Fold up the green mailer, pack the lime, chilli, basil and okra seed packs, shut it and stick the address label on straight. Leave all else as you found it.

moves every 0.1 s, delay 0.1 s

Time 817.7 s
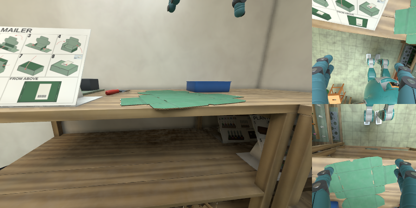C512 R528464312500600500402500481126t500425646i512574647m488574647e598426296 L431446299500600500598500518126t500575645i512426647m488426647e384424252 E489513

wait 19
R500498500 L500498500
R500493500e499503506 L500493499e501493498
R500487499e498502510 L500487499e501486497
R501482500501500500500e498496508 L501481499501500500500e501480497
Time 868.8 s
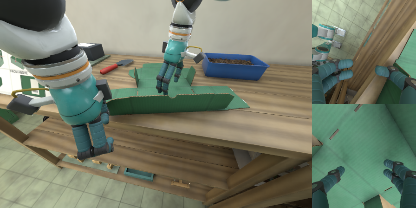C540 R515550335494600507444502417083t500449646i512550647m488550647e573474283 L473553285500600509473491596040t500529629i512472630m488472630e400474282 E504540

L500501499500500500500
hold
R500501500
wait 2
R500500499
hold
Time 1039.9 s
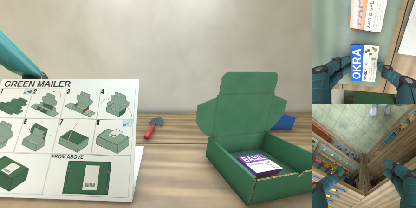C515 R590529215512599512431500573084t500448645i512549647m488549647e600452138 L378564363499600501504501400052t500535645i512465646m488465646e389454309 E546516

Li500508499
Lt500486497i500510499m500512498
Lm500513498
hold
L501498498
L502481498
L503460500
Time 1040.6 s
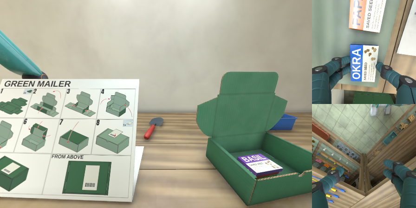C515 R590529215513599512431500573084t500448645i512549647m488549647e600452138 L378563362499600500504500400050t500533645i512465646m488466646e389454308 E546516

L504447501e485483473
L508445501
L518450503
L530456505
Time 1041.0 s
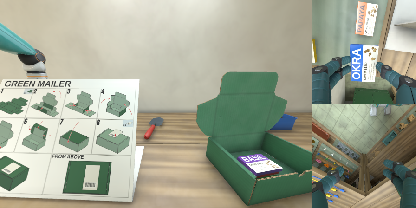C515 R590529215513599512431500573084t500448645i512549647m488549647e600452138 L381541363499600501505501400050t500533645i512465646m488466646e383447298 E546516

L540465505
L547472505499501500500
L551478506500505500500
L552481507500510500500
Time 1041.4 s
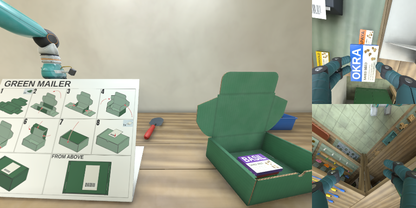C515 R590529215513599512431500573084t500448645i512549647m488549647e600452138 L398526365499600500503500400050t500533645i512465646m488466646e383444295 E546516

L553482507500513499500
L552482506499513499500
L552482506499513500500
L553482507500513500500
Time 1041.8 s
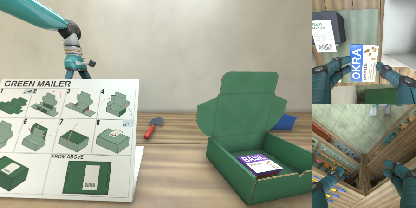C515 R590529215513599512431500573084t500448645i512549647m488549647e600452138 L421518367500600500485500401050t500533645i512465646m488466646e386445301 E546516

L552483506500513500500
L552483505500513500500
L553483502500513500500
L553485498500513500500
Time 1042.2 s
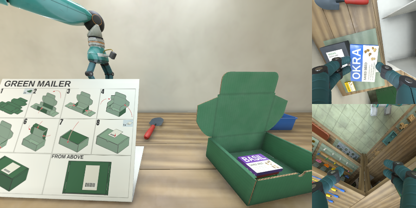C515 R590529215513599512431500573084t500448645i512549647m488549647e600452138 L444510369499600500466500406050t500533645i512465646m488466646e394448311 E546516

L553487492500514500500
L552488488500514500500
Re500500499 L551490483500513499500e526501516
L551492480500513499500
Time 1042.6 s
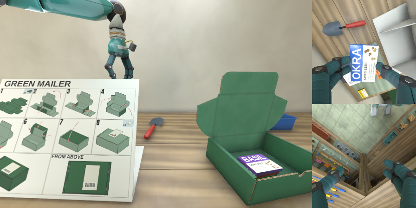C515 R590529215513599512431500573084t500448645i512549647m488549647e600452138 L467505365499600500447500415050t500533645i512465646m488466646e405452321 E546516

L550492478500513500500
L550493477499513500500e532499514
L550492477499513500500
L550492476500513499500
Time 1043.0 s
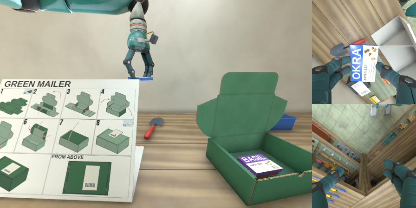C515 R590529215513599512431500573084t500448645i512549647m488549647e600452138 L489501356500600500432500427050t500533645i512465646m488466646e418452327 E546516

L548495473500513499500
L545496469500514500500
L541498464500514500500
L538500460500513499500e532497503
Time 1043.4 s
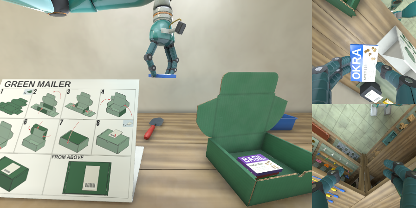C515 R590529215513599512431500573084t500448645i512549647m488549647e600452138 L507499345500600500420500440050t500533645i512465646m488466646e434452331 E546516

L533503456500513499500e530496501
L530505454500513500500
L530507454499513500500
L532511458499513500500
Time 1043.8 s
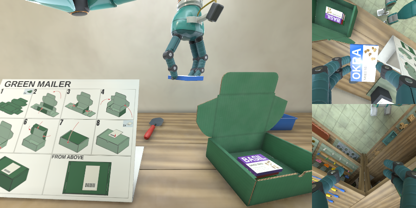C515 R590529215513599512431500573084t500448645i512549647m488549647e600452138 L523501324500600501409500459050t500533645i512465646m488466646e448451332 E546516

L536517465500513500500
L540523473500513499500
L543529484499512499500e543514493
L545532493499510500500
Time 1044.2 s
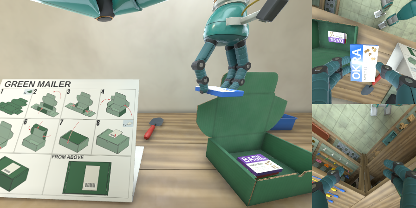C515 R590529215513599512431500573084t500448645i512549647m488549647e600452138 L539509310500600500402500478050t500533645i512465646m488466646e465455331 E546516

L544532499500506500500
L543534500
L542536502
L541537504
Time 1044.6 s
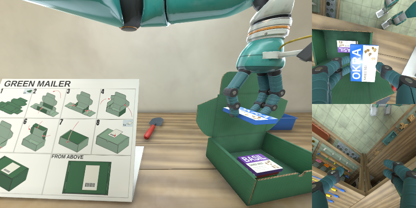C515 R590529215513599512431500573084t500448645i512549647m488549647e600452138 L556521308499600500401499485050t500533645i512465646m488466646e484463326 E546516

L537541507
L530545508
L519549508
L510549507
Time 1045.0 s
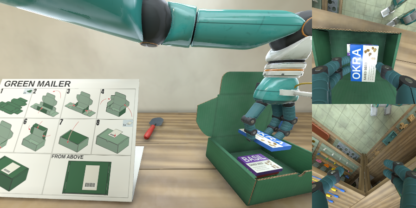C515 R590529215513599512431500573084t500448645i512549647m488549647e600452138 L572539310499600500401499485050t500533645i512465646m488466646e498474317 E546516

L504540504
L501527502
L500514501
hold
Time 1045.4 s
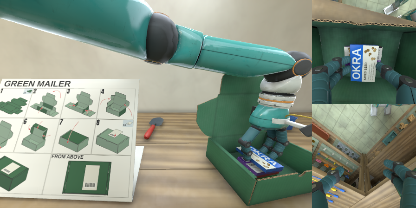C515 R590529215513599512431500573084t500448645i512549647m488549647e600452138 L575556312499600500401499485050t500533645i512465646m488466646e501484313 E546516

L500500500500500499500
hold
hold
Ri500501500m500501500
